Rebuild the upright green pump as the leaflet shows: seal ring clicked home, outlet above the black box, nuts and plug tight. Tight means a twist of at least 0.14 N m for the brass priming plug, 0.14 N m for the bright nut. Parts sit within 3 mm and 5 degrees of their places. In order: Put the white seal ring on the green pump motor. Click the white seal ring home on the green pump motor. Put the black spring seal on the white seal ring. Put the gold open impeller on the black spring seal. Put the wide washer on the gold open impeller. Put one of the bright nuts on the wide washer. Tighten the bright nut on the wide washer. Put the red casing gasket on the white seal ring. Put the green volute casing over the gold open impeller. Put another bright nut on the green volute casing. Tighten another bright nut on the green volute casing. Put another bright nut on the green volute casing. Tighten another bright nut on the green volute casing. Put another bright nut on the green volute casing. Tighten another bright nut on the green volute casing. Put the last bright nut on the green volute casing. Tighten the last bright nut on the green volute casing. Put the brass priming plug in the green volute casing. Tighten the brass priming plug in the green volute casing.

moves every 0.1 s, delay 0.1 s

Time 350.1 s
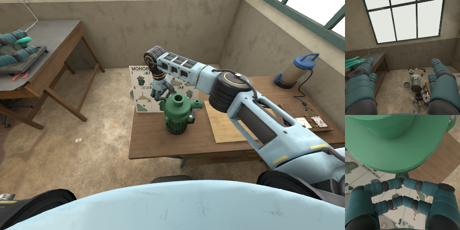C557 R491618354509599492419503442002t519490609i519509609m481505606r481496607e542559306 L388535331489507599599514510112t519566631i519434631m481434631r481566631e389591229

R505500500503523498500t500499500i500501500m500501500r500499500
R500500498499491501500t500497500i500504501m500503500r500497500
R497500496497465503500i500504500m500502499r500498499
R494500494495447505500t500498500
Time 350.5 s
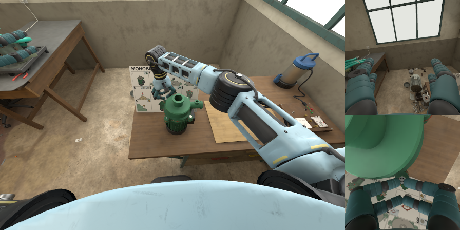C557 R491619354509599491411504455007t519488609i519511609m481508607r481493608e542559307 L388535331489507599599514510112t519566631i519434631m481434631r481566631e389591229

R494499492495439505500t500500499i500501500
R494499490494435505500t500501500m500503501r500497501
R496499490495438505500t500505500i500495500m500497502r500503502
R498499492496455504500m500497502r500503502
